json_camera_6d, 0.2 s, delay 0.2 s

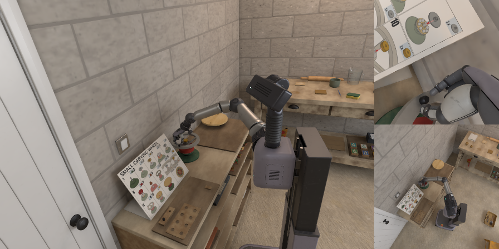R -56 126 1520, 11 88 47, -99 6 12, 11, tips 13 22 104, 13 54 106, 6 38 54, -8 35 49. Base. Camera 976, -11 -88 -47
{"arm": {"position": [-0.056, 0.126, 1.520], "rotation": [-0.077, 0.480, -0.874, -0.991, 0.059, 0.119], "gripper": 0.011, "thumb": [0.013, 0.022, 0.104], "index": [0.013, 0.054, 0.106], "middle": [0.006, 0.038, 0.054], "ring": [-0.008, 0.035, 0.049]}, "base": [0.000, 0.000, 0.000]}

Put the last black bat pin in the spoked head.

{"arm": {"position": [-0.057, 0.129, 1.449], "rotation": [0.103, 0.460, -0.882, -0.989, 0.142, -0.041], "gripper": 0.016, "thumb": [0.013, 0.018, 0.104], "index": [0.013, 0.059, 0.106], "middle": [0.005, 0.037, 0.061], "ring": [-0.008, 0.034, 0.055]}, "base": [0.000, 0.000, 0.000]}
